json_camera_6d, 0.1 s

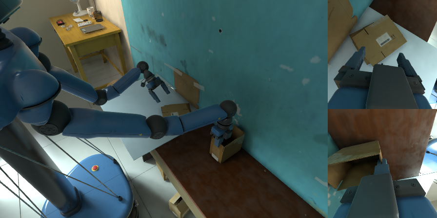R 269 173 975, -2 78 62, -84 33 -44, 1. L -6 -81 1257, 57 80 21, -60 57 -56, 94. Camera 925, -7 -74 -67
{"right": {"position": [0.269, 0.173, 0.975], "rotation": [0.546, 0.532, -0.647, -0.837, 0.329, -0.437], "gripper": 0.001}, "left": {"position": [-0.006, -0.081, 1.257], "rotation": [0.567, -0.196, -0.800, -0.599, 0.569, -0.564], "gripper": 0.094}}

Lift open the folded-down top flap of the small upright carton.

{"right": {"position": [0.270, 0.166, 0.970], "rotation": [0.546, 0.535, -0.645, -0.837, 0.335, -0.432], "gripper": 0.000}, "left": {"position": [-0.005, -0.081, 1.256], "rotation": [0.568, -0.195, -0.800, -0.600, 0.567, -0.564], "gripper": 0.094}}
